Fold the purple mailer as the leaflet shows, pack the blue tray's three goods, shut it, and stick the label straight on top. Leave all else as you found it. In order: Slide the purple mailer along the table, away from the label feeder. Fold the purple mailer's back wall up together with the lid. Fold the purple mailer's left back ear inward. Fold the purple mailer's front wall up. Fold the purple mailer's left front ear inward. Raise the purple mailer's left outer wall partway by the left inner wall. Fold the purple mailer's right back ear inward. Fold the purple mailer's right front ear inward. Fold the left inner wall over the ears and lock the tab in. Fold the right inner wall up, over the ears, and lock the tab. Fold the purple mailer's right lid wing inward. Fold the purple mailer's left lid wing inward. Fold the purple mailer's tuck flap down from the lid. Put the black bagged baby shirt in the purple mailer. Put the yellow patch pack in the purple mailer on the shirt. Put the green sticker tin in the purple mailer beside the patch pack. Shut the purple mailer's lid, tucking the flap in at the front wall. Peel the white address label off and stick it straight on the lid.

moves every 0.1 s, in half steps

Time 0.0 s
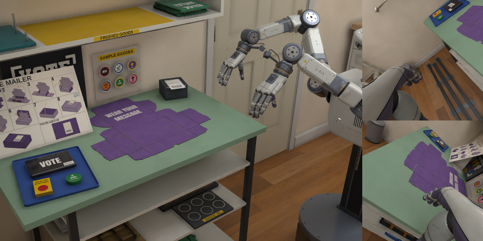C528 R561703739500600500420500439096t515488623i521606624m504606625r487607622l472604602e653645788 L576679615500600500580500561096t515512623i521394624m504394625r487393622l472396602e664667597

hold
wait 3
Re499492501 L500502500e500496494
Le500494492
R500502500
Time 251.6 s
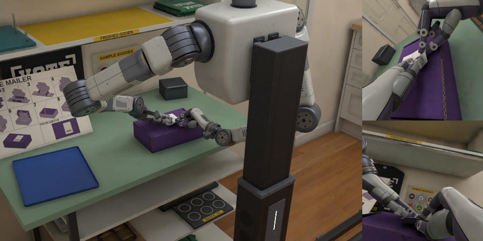C528 R497712650417542536481417553000t515540624i517551625m506545565r490542557l478541552e611678598 L473724643504600508447509416034t555396574i526353592m504341595r482352593l460379588e425642554

R499498501t500499500i500499500m500499502r500499501l500499501 Li501505507m500509511r499504504
R500496500t500497500i500501500 Lt500501501i501506507m500510512
R500496500t501495500i500503501l500500501 Li501507508m500510512
R500496500t501490500i498514501m500500502r500500502l500500502 Li501507508m500511512r499504505
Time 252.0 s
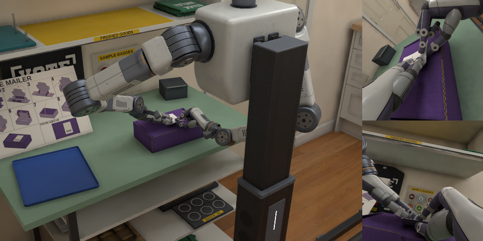C528 R497712650417541536482417553000t513535624i517552626m506544567r490542559l478540553e611678598 L473724643504600508446509416033t555396575i526354594m504342596r482353594l460379588e425641554

R500496500t502489500i498516501m500500505l500500503 Lm500512513r500505505
R500496500t503489499i499509499m500500506l500500503 Li501507508m500513514r500505505
Rm500500505r500500502l500500503 L495520490t500499500m501515515r500505506
R501498499t505495500 Lm500513513r500505506
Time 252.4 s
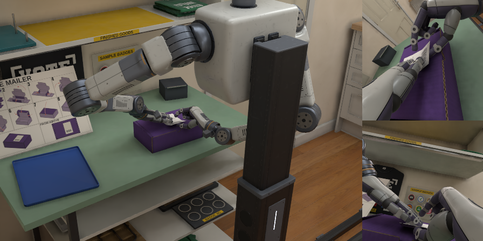C528 R496710651416541536482417552012t513526623i515563625m506544572r490542561l478540556e611678598 L473724643504600509446510416032t555397575i527356596m504344598r482355596l460379588e425641554

Rm500500502r500500502 Lm500513513r500505506
Rr500500502l501500501 Li501506506m500513513r500506506
Rt505498501r500500502 Lm500512513r500506506
R503504494r500500502 Lr500506507
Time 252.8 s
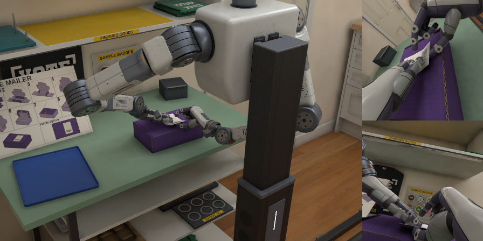C528 R497710651416541536482417552014t515525624i515563625m506544574r490542563l478540558e611678598 L473724643504599509446510416031t555396574i527357597m504345599r482356597l460379588e425641554

R505504488t504499501r500500502l500499501 Lm500513514
R508504483 Lm501515515
R509502481t504500500i500499500r500499501 Lm500515515r500504505
R510502480r500499501l501500501 Lm500516516l500501500
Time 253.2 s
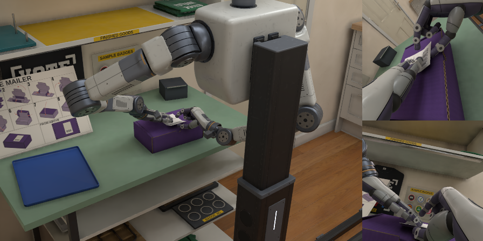C528 R498710649417541537482417552012t514526625i516563625m506544574r490541565l478539559e612678597 L474724643505599510446511416030t555396574i528357597m506345600r484356598l460379588e425641554

R513502480l501500501 Lm499516516r498504504
R515502478 Lm498517516
R511502485t500501500 L493524490483500506500m498517516r498503504l499496495
R504502493t497505500 Li499504504m498517516r498503504
